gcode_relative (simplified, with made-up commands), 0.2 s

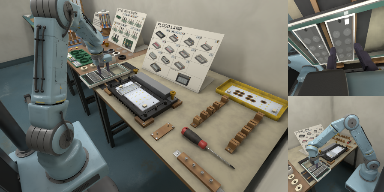R 409 336 50, 0 0 -100, 100 -2 0, 43. Base. Camera 99 -479 499, 48 63 -61, 78 -63 -3

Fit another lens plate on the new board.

G91 G1 X2.2 Y0.2 Z-2.5
